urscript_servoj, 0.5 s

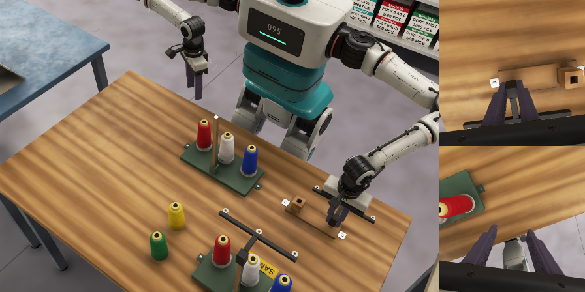R joints 94 58 -93 139 -88 89 -73, 300 -200 158, 0 0 -100, -44 -90 0, 60. L joints 86 81 -103 106 84 -74 30, 382 436 53, 0 0 -100, 6 -100 0, 20. Torso joints 344. Base. Camera 1116 529 1144, -52 -38 -76, -62 78 3
servoj([1.6471, 1.0106, -1.6191, 2.4176, -1.5301, 1.5504, -1.2755]) # right
rq_move(136) # right
servoj([1.4985, 1.4181, -1.8045, 1.8576, 1.4720, -1.2836, 0.5186]) # left
rq_move(215) # left
set_torso([0.344])
set_base([0.000, 0.000, 0.0000])

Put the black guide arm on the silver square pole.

servoj([1.6467, 1.0109, -1.6193, 2.4166, -1.5303, 1.5500, -1.2768]) # right
servoj([1.5733, 1.4285, -1.7168, 1.9144, 1.5237, -1.4381, 0.5525]) # left
rq_move(255) # left
